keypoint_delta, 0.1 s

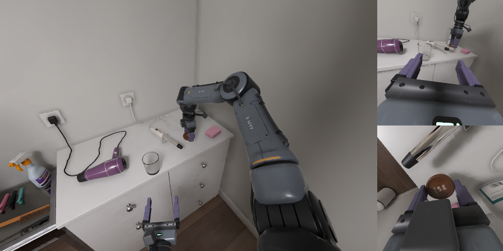R 2 593 681, 0 100 0, -32 0 95, 70. L -91 546 267, -7 0 100, 100 0 7, 84. Head -74 37. Camera 1508, 0 61 79, 100 0 0

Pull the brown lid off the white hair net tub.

R491466471497499507503500490 L500500500 E501500
